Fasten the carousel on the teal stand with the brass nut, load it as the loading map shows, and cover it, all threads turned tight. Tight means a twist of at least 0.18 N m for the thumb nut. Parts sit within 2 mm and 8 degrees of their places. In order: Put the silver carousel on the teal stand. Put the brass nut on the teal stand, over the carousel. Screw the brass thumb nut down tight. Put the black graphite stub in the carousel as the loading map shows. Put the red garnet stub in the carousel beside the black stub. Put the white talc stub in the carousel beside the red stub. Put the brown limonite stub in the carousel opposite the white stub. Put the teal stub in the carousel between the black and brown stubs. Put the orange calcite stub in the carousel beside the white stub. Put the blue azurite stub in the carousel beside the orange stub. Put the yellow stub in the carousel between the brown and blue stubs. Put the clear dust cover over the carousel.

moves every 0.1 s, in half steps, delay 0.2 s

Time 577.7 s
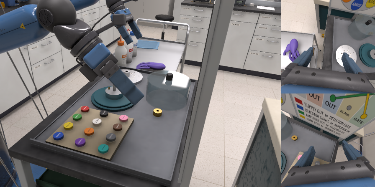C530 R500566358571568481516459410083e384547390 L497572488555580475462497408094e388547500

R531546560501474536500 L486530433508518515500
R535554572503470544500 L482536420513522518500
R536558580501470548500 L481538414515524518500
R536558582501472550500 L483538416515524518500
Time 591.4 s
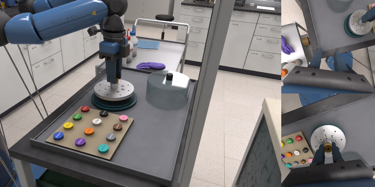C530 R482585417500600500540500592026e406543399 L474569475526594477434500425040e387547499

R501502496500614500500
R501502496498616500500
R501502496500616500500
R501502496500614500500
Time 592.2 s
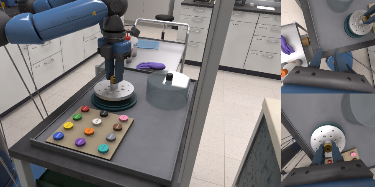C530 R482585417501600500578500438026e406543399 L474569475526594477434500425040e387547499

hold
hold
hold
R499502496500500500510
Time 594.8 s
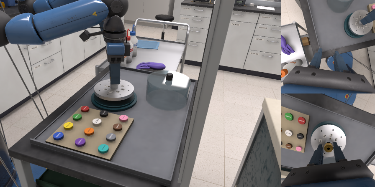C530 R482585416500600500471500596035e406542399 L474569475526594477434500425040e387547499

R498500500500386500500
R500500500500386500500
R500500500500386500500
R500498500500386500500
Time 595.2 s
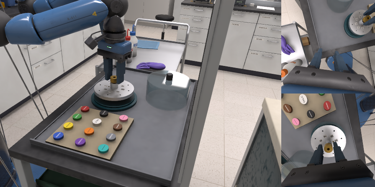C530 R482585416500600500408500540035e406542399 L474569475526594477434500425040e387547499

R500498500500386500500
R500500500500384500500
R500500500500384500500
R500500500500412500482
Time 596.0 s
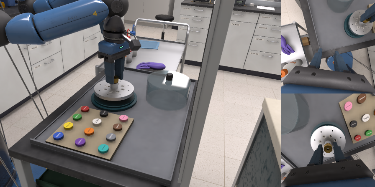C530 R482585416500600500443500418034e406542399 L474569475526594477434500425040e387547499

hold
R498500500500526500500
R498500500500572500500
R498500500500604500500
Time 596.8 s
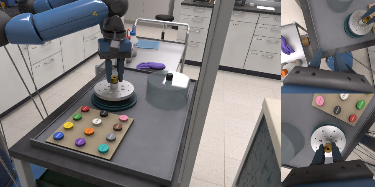C530 R482585416500600500402500482026e406542399 L474569475526594477434500425040e387547499

R500500500500614500500
R502500500500614500500
R502500500500616500500
R502500500500616500500
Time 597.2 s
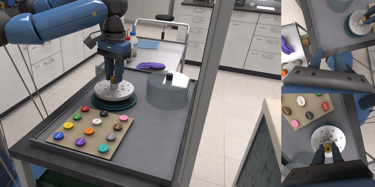C530 R482585416500600500422500563026e406542399 L474569475526594477434500425040e387547499

R502500500498614500500
R504500499500614500500
R504500497500614500500
R504500497498616500500
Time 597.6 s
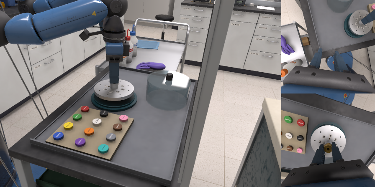C530 R482585416500600500497500600026e406543399 L474569475526594477434500425040e387547499

R504500497498616500500
R504500497498614500500
R503500495498614500500
R501500496498616500500
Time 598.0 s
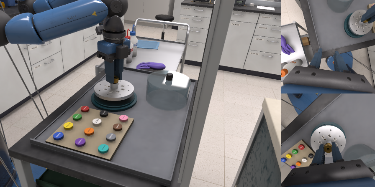C530 R482585417500600500575500567026e406542399 L474569475526594477434500425040e387547499

R501500496498614500500
R501500496498614500500
R501500496498614500500
R499500496498616500500
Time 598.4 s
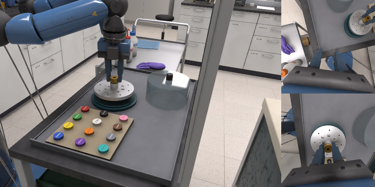C530 R482585417500600500599500487026e406542399 L474569475526594477434500425040e387547499

R499500496500616500500
R499500496500588502500
R499500496498542502500
hold
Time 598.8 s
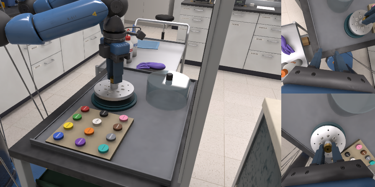C530 R482585417500600500562500422026e406543399 L474569475526594477434500425040e387547499

hold
R497500496500500500510
R497500496500500500509
hold
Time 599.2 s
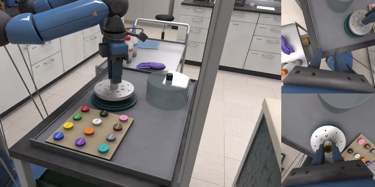C530 R482585417500600500547500412026e406542399 L474569475526594477434500425040e387547499

L498498498
R500500500500492500500
R500500500500452500500
R500500500500408500500
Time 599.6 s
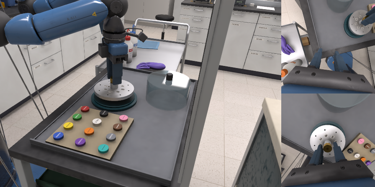C530 R482585416500600500547500412035e406543399 L474569474526594477434500425040e387547499

R500500500500388500500
R500500500500386500500
R500498500500386500500
R500498500500386500500
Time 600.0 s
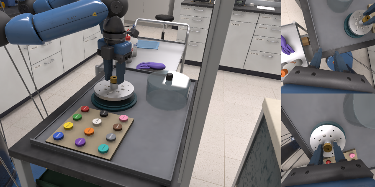C530 R482585416500600500592500461035e406542399 L474569475526594477434500425040e387547499

R500500500500386500500
R500500500500386500500
R500500500500384500500
R500500500500386500500
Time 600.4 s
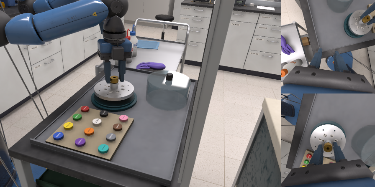C530 R482585416500600500590500544035e406542399 L474569475526594477434500425040e387547499

R498500500500386500500
R498498500500386500500
R500498500500386500500
R500500500500386500500
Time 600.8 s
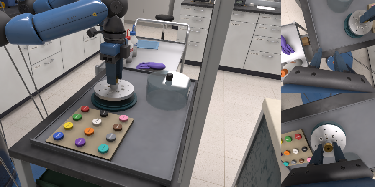C530 R482585416500600500524500597035e406543399 L474569475526594477434500425040e387547499

R500500500500386500500
R500500500500386500500
R500500500500386500500
R500500500500386500500
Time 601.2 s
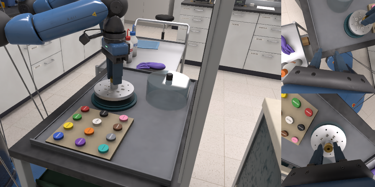C530 R482585416500600500442500582035e406543399 L474569475526594477434500425040e387547499

R500498500500384500500
R500498500500384500500
R500500500500386500500
R500500500500386500500
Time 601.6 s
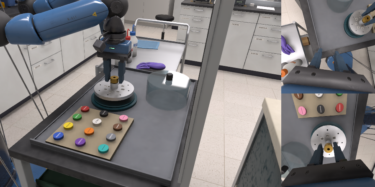C530 R482585416500600500400500508035e406542399 L474569475526594477434500425040e387547499

R500498500500386500500
R498498500500394500482
R498500500500434500500
R500500500500476500500
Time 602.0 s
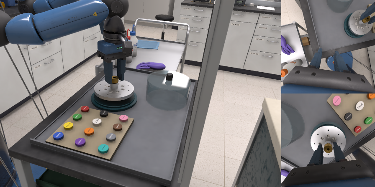C530 R482585416500600500428500430035e406542399 L474569475526594477434500425040e387547499

R500500500
hold
hold
hold
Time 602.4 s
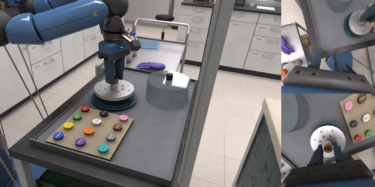C530 R482585416500600500443500418035e406542399 L474569475526594477434500425040e387547499

hold
R500500498500508500500
R500500498500548500500
R500500498500592500500
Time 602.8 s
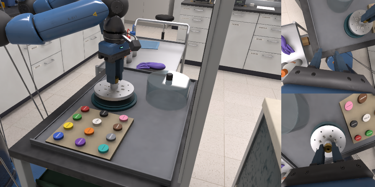C530 R482585416500600500443500418026e406542399 L474569475526594477434500425040e387547499

R500500500500612500500
R500500500500614500500
R500500500500614500500
R500500500500614500500
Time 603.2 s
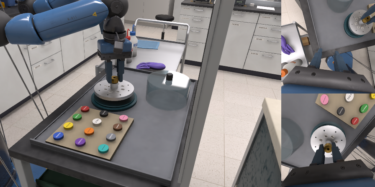C530 R482585416500600500404500472026e406542399 L474569475526594477434500425040e387547499

R500500500500614500500
R502500500500614500500
R502500500500614500500
R502500500500616500500
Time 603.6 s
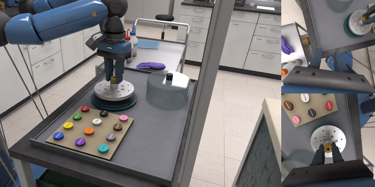C530 R482585416500600500416500554026e406543399 L474569475526594477434500425040e387547499

R502500500498614500500
R502500498498614500500
R502500498500614500500
R502500498500616500500
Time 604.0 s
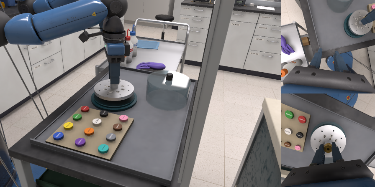C530 R482585416500600500487500599026e406543399 L474569475526594477434500425040e387547499

R502500498500616500500
R502500498500614500500
R502500498500614500500
R502500498500614500500
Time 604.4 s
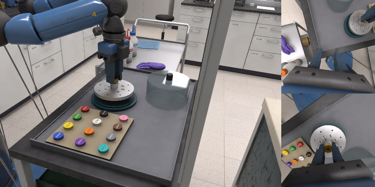C530 R482585417500600500567500574026e406543399 L474569475526594477434500425040e387547499

R501500496500614500500
R501500496500616500500
R501500496500616500500
R499500496500614500500
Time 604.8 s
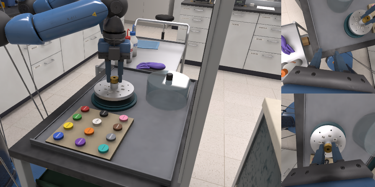C530 R482585417500600500600500498026e406543399 L474569475526594477434500425040e387547499

R499500496500614500500
R499500496500606500500
R499500496500566500500
R499500496500524500500
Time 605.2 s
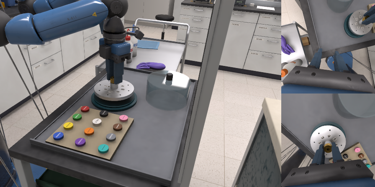C530 R482586417500600500563500423026e406543399 L474569475526594477434500425040e387547499

hold
hold
R499500496500500500510
R499500496500500500509
hold
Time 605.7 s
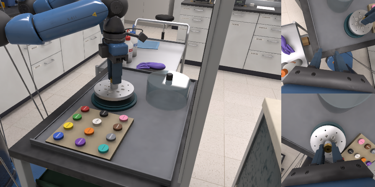C530 R482586417500600500547500412026e406543399 L474569475526594477434500425040e387547499

hold
R498500500500490500500
R498498502500450500500
R500498502500408500500
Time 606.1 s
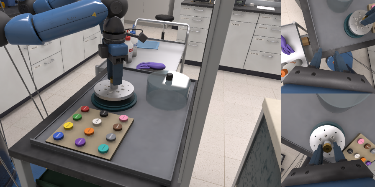C530 R482586416500600500546500411035e406543399 L474569474526594477434500425040e387547499

R500500500500390500500
R500500500500386500500
R500500500500386500500
R500500500500386500500
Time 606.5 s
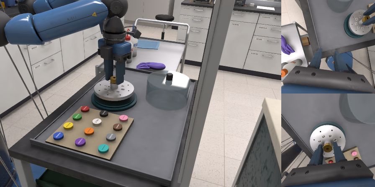C530 R482586416500600500587500451035e406543399 L474569475526594477434500425040e387547499

R500500500500386500500
R500498500500386500500
R500498500500386500500
R498500500500386500500
